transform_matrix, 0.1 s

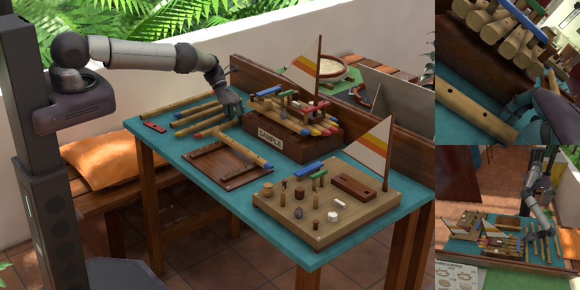R 649 -18 18, 0 -14 -99, -1 -99 14, 32, tips 15 23 124, 24 71 125, 6 70 125, -10 40 66, -21 39 59. Base. Camera -476 -1471 986, 50 70 -50, 80 -59 -3
matrix: 1.000 -0.010 -0.003 0.649 -0.010 -0.990 -0.140 -0.018 -0.002 0.140 -0.990 0.018; gripper: 0.032; thumb: 0.015 0.023 0.124; index: 0.024 0.071 0.125; middle: 0.006 0.070 0.125; ring: -0.010 0.040 0.066; little: -0.021 0.039 0.059
base: 0.000 0.000 0.000

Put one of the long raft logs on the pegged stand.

matrix: 1.000 -0.010 -0.004 0.649 -0.010 -0.990 -0.140 -0.018 -0.003 0.140 -0.990 0.018; gripper: 0.023; thumb: 0.015 0.028 0.124; index: 0.024 0.067 0.125; middle: 0.006 0.065 0.125
